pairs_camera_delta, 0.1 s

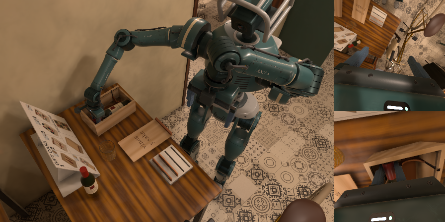R -376 52 1469, -10 63 77, -68 -61 40, 27. L 116 3 767, -4 61 79, 82 47 -33, 110. Base. Camera 2025, 4 -61 -79

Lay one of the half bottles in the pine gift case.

R: position x=-2 y=+14 z=+17 rotation rx=+5.2 ry=+2.7 rz=-1.9 grip=-27 | L: position x=+0 y=+1 z=-1 | base forward=+0 left=+0 turn_left=+0.0
